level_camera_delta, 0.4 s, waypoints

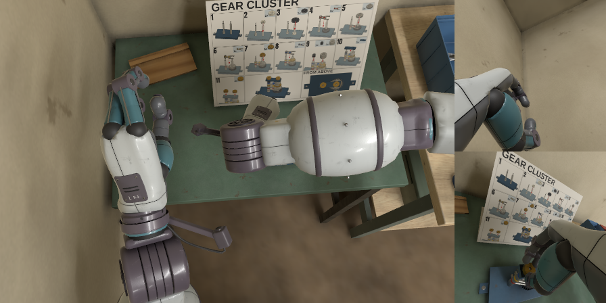R 63 852 348, 1 100 2, 45 -3 89, 15, tips 16 39 152, 35 72 154, 10 77 155. L -111 464 255, 2 15 99, 28 95 -15, 14, tips 24 -34 133, 26 -83 135, 9 -54 93. Camera 1849, -1 95 33, 100 1 0

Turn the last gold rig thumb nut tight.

R502501499500502499503t500498500i500501500m500502500 L501499500500500500499t500500500i500501500m500500500
